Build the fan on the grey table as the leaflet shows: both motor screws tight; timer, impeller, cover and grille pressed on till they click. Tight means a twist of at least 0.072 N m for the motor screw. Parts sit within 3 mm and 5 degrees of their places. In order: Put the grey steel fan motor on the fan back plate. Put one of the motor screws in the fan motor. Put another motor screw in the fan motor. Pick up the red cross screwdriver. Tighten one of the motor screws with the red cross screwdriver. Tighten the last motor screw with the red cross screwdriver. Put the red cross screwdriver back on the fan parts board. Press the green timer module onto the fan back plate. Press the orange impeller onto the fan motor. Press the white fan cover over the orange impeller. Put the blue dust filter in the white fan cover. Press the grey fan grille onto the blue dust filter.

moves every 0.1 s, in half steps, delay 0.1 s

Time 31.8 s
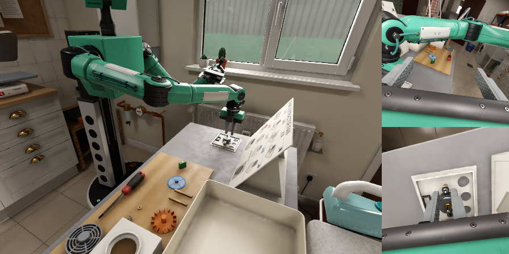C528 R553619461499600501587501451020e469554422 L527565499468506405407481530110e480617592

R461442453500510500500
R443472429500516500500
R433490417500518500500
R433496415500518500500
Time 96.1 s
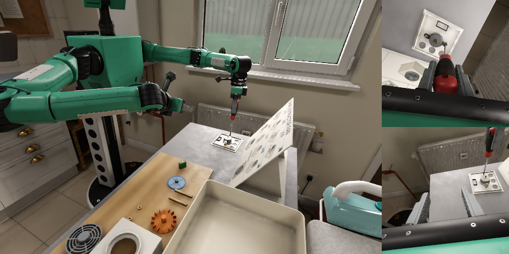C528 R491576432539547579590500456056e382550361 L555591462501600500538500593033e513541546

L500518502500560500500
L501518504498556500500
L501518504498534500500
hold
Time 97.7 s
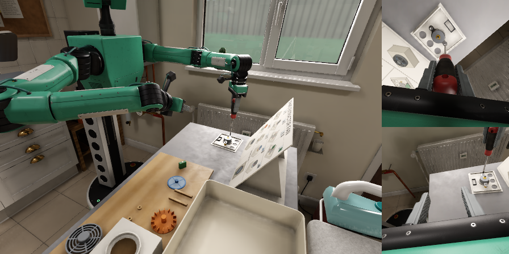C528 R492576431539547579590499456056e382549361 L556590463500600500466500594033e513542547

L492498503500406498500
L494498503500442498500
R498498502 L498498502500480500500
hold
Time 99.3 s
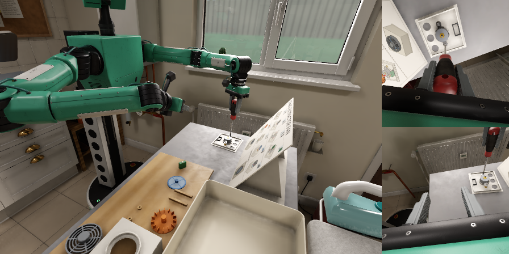C528 R491576431539547579590499456056e382550361 L555591462501600500454501589033e513542547

L501516504500550500500
L501516504500532500500
hold
hold
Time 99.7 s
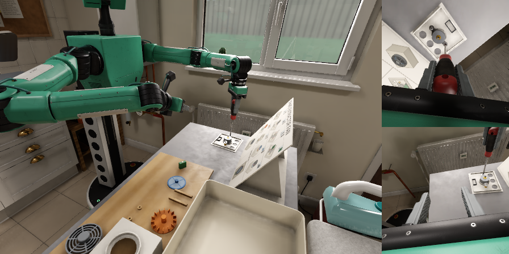C528 R491576431539547579590499456056e382550361 L555591462500600499485501599033e513542546

L500516500502522500500
L500516502500544500500
L500516502500552500500
L500516502500554500500
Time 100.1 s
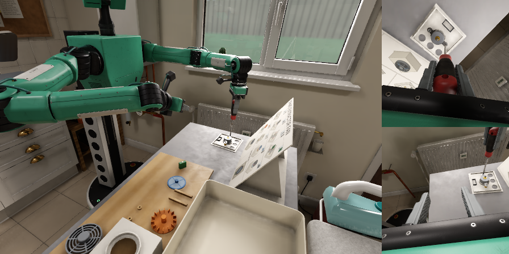C528 R491576431539547579590499456056e382550361 L556591462500600500506500600033e513541546

L496516503500554498500
L496516503500550498500
L500516502500532500500
hold
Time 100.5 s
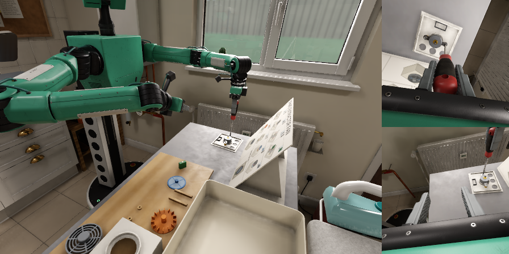C528 R491576431539547579590499456056e382550361 L555591462501600500539499592033e513541546

hold
hold
L498504502
L501494506498498500500
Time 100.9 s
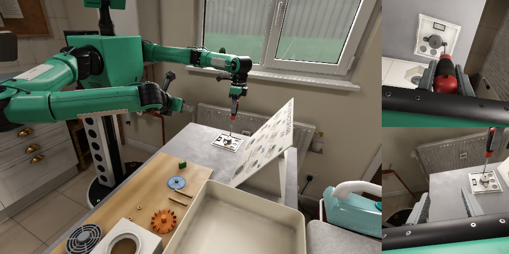C528 R492576431539547579590499456056e382550361 L555591462500600501543499590033e513541545

L501490506498486500500
R497496505500500500500 L496486503500466498500
L495488505500436498500
R496498503 L497494505500410500500
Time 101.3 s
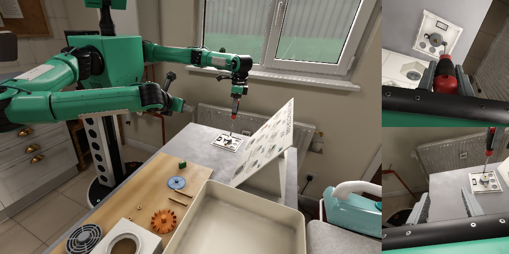C528 R492576431539547579590500456056e382549361 L556590462501600500516500599033e513540547

L498500502500400500500
R500500502 L498500502500398500500e497510490
L499498504500400500500
L495498505500398498500
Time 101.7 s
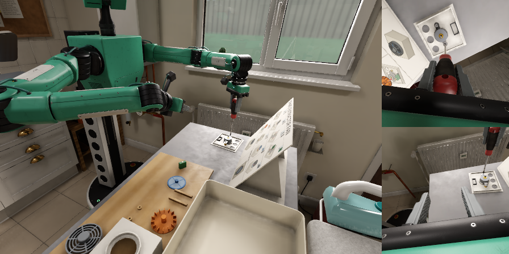C528 R492576431539547579590500456056e382550361 L556590462500600500442500582033e513541546

L495496505500398498500
L496498503500406500500
L498498502500442500500
L498498502500480500500
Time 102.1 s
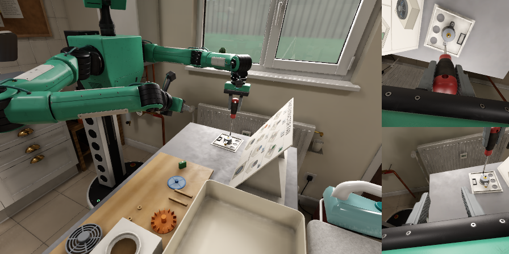C528 R492576431539547579590500456056e382550361 L555590462501600500405500531033e513542546

hold
hold
L499502504500484500500
L501508504500470500500
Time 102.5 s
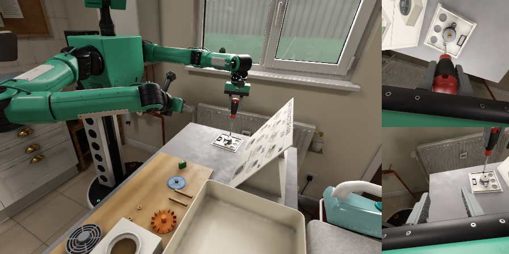C528 R492576431539547579590500456056e382550361 L555590462500600500403500524033e513542546

L500516502500480500500
L499518504500500500500
L497518505500532500500
L497518505500560500500
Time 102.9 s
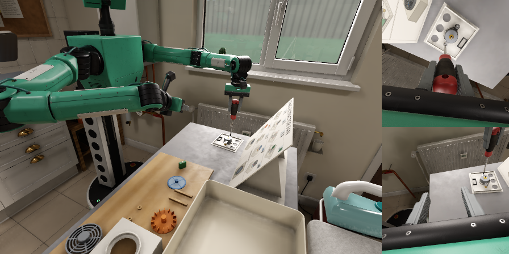C528 R491576432539547579590499456056e382550361 L555591462501600500403501526033e513543547

L501518504500564502500
L501516506500558502500
L500516502502556502500
L498516502502552500500
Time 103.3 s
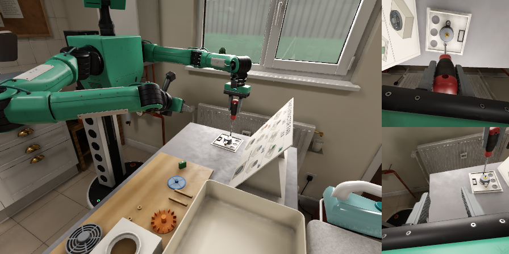C528 R491576431539547579590500456056e382550361 L555591462501600499421501561033e513542547

L499516504500540500500
L501516504500526502500
hold
hold
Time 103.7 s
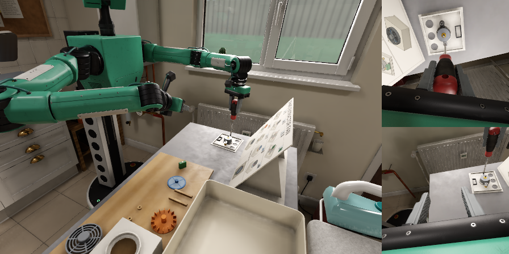C528 R492576432539547579590500456056e382550361 L556591462501600500438500579033e513542546

hold
L499512504500488500500
L499504504500476500500
L499492504500482500500
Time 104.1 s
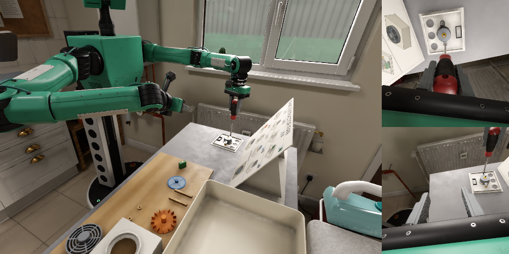C528 R492576431539547579590500456056e382550361 L556591462501600500432501573033e513542546

L499478504500490500500
L499468504500482500500
L497470505500464500500
L496468503500434500500e497494490
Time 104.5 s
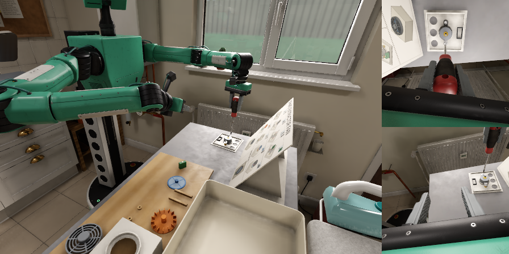C528 R492576431539547579590500456056e382550361 L556587462500600500423500563033e513540546

L492466497500410498500e496494486
L486470486500402498500
L480474475500400500500
L475484465500400500500
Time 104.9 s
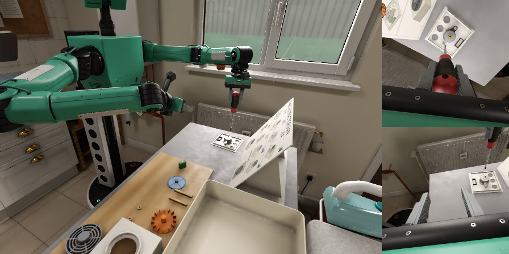C528 R492576431539547579590500456056e382550361 L554581460501600500400501501033e512538545

L471496464500400498500
L473502467500398498500
L480506471500398500500
L485512478500400500500
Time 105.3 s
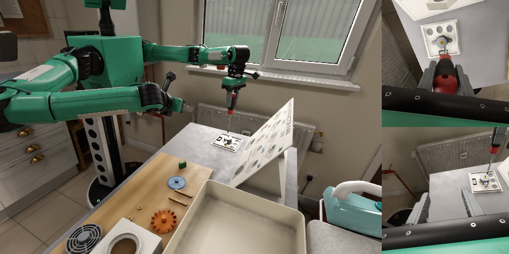C528 R492576431539547579590500456056e382550361 L548580452501600500429501430033e509537538

L490518487500400500500
L493518495500400498500
L496514499500404498500
Re504502501 L498508502500424500500e495516491
